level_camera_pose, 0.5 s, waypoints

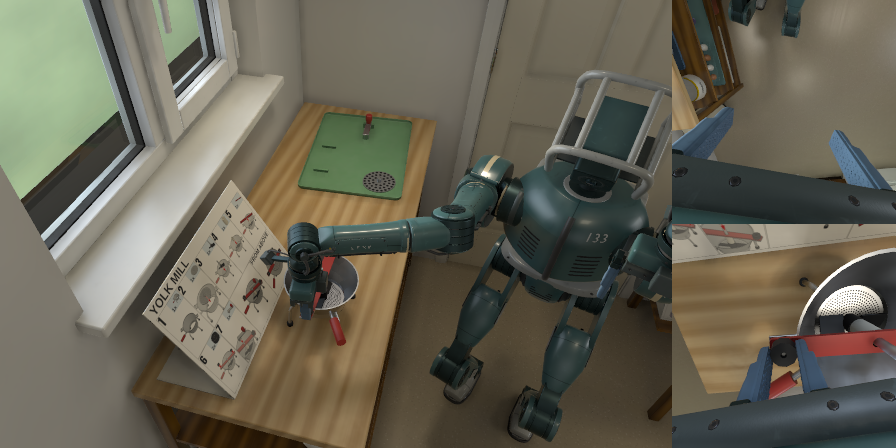R -60 909 679, 0 100 0, 14 0 99, 28. L 493 653 491, 0 100 0, 82 0 -57, 110. Base. Camera 1054, 0 69 72, 100 0 0
R485727420500600500514500599028 L623663373500600500582500443110 B500500500

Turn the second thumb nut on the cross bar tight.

R485728420500600501594500533000
